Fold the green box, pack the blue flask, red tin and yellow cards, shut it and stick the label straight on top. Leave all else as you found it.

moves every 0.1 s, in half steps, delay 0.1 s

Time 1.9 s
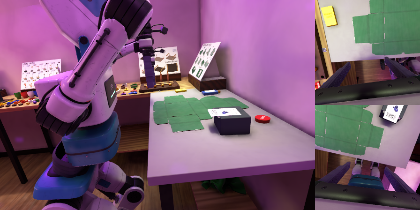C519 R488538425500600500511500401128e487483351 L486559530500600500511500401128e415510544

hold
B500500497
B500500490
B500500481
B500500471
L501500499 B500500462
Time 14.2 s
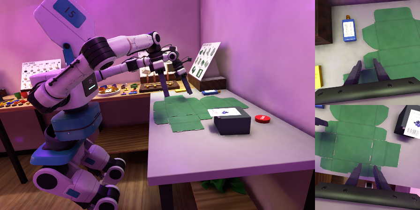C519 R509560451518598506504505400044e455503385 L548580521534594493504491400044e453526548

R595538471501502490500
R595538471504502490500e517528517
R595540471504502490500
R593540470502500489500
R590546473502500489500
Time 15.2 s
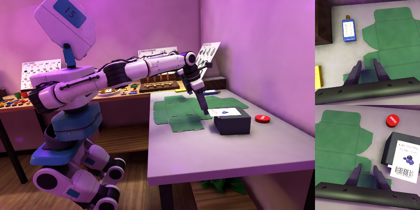C519 R551580437531594509504509400044e463521396 L548580521534594493504491400044e453526548

hold
hold
R501500501
hold
R500512500 L501512499
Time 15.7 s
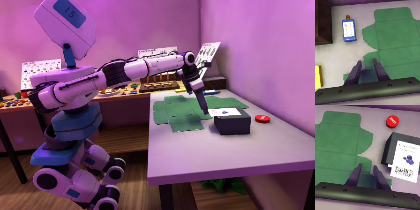C519 R551580437533594509504508400044e463521395 L548580521534594493504491400044e453526548

R503532500500500497500 L503534497500498497500
R504546498 L503546497
R501544501 L503542500e499516507
R501530501 L501530499e496506504
R500514500
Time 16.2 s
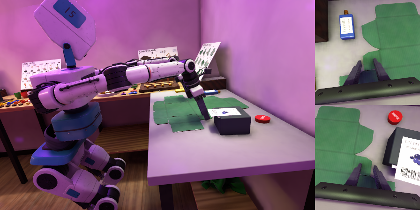C519 R551588437534594509504508400044e464524393 L548588521536593494504491400044e453530550

hold
hold
R499508510 L499508489
R497504519 L499504480
R497502519 L499502480
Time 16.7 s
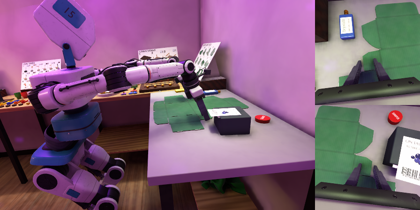C519 R552588437534594508503507400045e464525394 L548588520536593495505493400045e454529549

R497502513 L496502486
R485502505503498505500 L485502490498502506500
R469502502502498510500 L469504486496502510500
R454504497502498513500 L456504483498502514500
R447504496502498515500 L448504481498502517500
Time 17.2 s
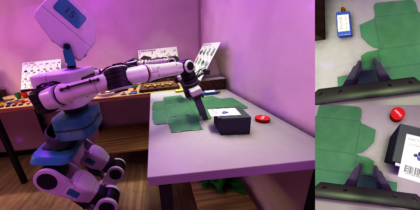C519 R549588438531595508504507400045e464524393 L545588518533594494504492400045e453529550

R440504495501498520500 L441504480496502520500
R436504494501498523500 L436504478494502522500
R434504493501498523500 L435504477496502523500
R434504493501498523500 L435504477497502521500
R439504494503498521500e493492481 L439504478497502521500e496494507
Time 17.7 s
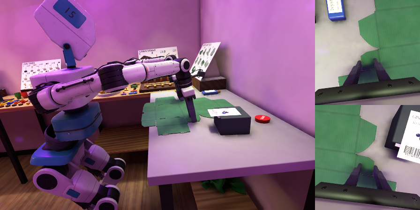C519 R532589435514599508504507400045e462522384 L529589515515599494504493400046e452528553

R440504495501498520500 L443504479496502520500e496492504
R447504496501500517500 L451504480495502517500e499500504
R459504498501500514500 L458504484497500516500
R475502502 L475502486496500510500
R488502505
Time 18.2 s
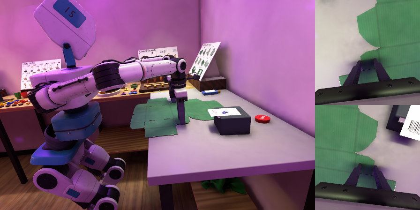C519 R520589432502600507504507400045e460520381 L517589512502600493505493400046e451527555

hold
R496502507 L497502492
L497500492
R502496507503498503500 L499496492
R505490507 L504490490
R503482508 L504482490
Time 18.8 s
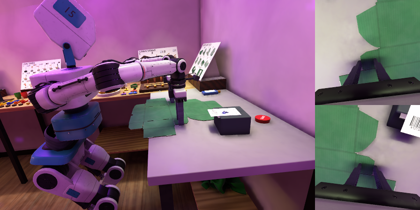C519 R519589432500600507504507400045e460520381 L516589512500600493505493400045e451527554

R501476511 L502476489
R499472513 L501472487
R498472517 L500472484
R499470523 L500470479
R500474521 L500472479
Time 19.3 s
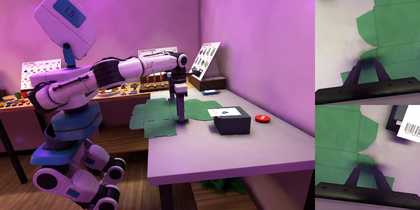C519 R520583433500600507504507400045e460518383 L517583511500600493505493400046e452525552

R500502500 L500500500
R501532477 L500532524
R501542477507500501500 L500544524494500500500
R501534490511500499500 L499534510490500499500
R500516506516500500500 L500516494483500498500e489510525
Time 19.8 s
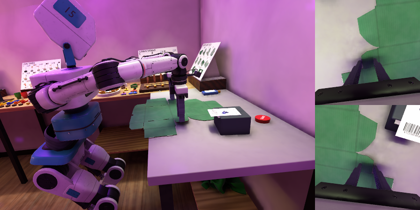C519 R520586431499600509504509401044e460520380 L517586513500600491505491401044e451526554

R499500513520500502500 L502500486480500498500e491506519
R499492513 L501490487487500499500
R498486509506500500500 L499486492
R499482513 L499482489
R498476517 L500478484
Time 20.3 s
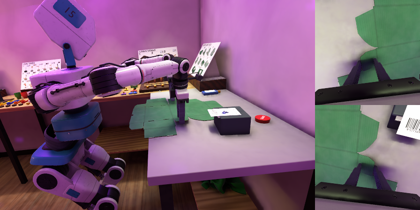C519 R520586433499598521504521402045e459522376 L517586511501598480505480402045e450528558

R497474521 L501474477497500500500
R497474527506500500500 L501474472493500499500
R498478536511500502500 L502478464489500501500
R498480541514500502500 L503480460486500501500
R497484548518498500500 L503482452482500500500
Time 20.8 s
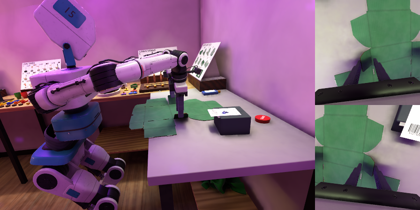C519 R520579439499597525504525403044e460520379 L517579504500597475505475403045e451526555

R498488554521500500500 L501488448480500498500
R498494551518500500500 L502494449480500498500
R497498548516500500500 L503500452483500498500
R497512546511500502500e505508512 L503512454490500499500e505508491
R498524544507500501500 L502524456494500500500
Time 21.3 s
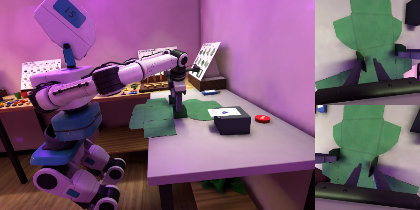C519 R519577451498592539504539408044e460523380 L517577492502592460505460408044e451529554

R498538541 L502536459
R499544534 L502544467
R500530518 L500530482
R500504503 L500504497499500499500
R501480487 L499480513
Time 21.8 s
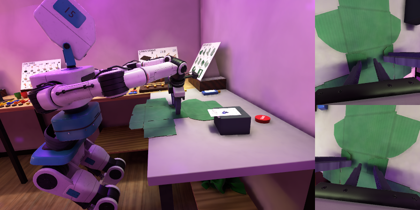C519 R519584460498591542504542409044e462526384 L518584483502591459505458409045e453532550

R501456469500500500500 L499456531500500500500
R502450446493500499500 L498450554510500501500
R503462436482500500500 L497462564520500502500
R505474440472500499500 L497476561527500503500e498458490
R496482451469500499540 L490482550530500502540
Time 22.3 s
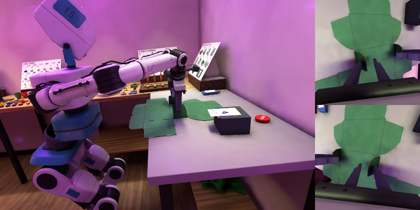C519 R519576450498593536504536407044e460521381 L517575493502594465505465407044e452527553

R455486466484500500540 L455484530516500500540
R416490477503500500540 L414488512497500500540
R394492478511500499540e449490394 L390492513487500499540
R384500475514500502540 L382500516486500501529e430516604
R382508468516500503526 L381510520486500501500e424520595
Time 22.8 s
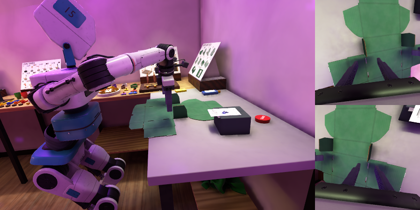C519 R501572440500596528505528404075e450516362 L498572502502596472505472404084e440524572

R382516465516500503500 L379514522483502501500e412522591
R385526468516498503500 L379526522483502501500
R389536471516498503500 L385536519485500502500
R421530481510500504500 L421530511489500504500
R467514492504500504500 L466512505
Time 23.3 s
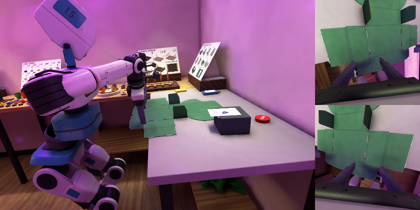C519 R471579431499591541504541409090e430524339 L467578508503591459505459409090e416532592

hold
R500500500
L499500499
hold
hold
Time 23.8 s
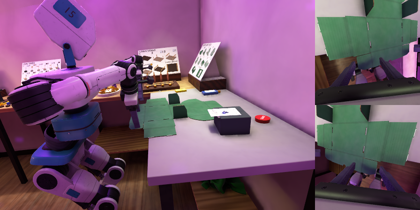C519 R469579431498591542504542409090e430525339 L465579508502591458505458409090e416532592

R500548506 L501548496
R501588514 L501588490
R500568524e519512512 L502568480
R500522530 L502520470
R500486521 L501488477
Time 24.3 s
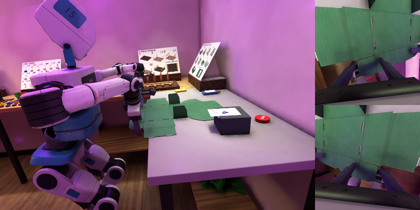C519 R469592435498591542504542409090e434527341 L466591504501591458505458409090e419536591

R501468511501500499490 L501470490499500499490
R499462504 L500462497
R499464504500500500471 L501462496500500500472e501478499
R500464506 L501466493e508478494
R498466511500500500460 L499466489500500500460
